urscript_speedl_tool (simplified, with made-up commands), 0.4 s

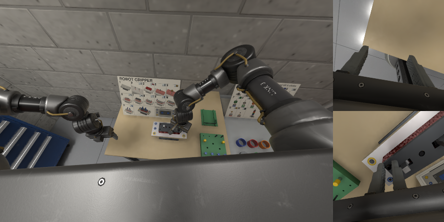R 80 680 261, 0 100 0, -85 0 52, 14. L -334 643 198, 0 100 0, 100 0 6, 76. Base. Camera 793, 0 86 51, 100 0 0

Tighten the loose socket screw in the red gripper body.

right: speedl(in_tool([0.000, 0.000, 0.000, 0.00, 0.00, 0.00]), a=5)
right: rq_move(254)
left: speedl(in_tool([0.000, 0.000, 0.000, 0.00, 0.00, 0.00]), a=5)
left: rq_move(79)
set_base([0.000, 0.000, 0.000])
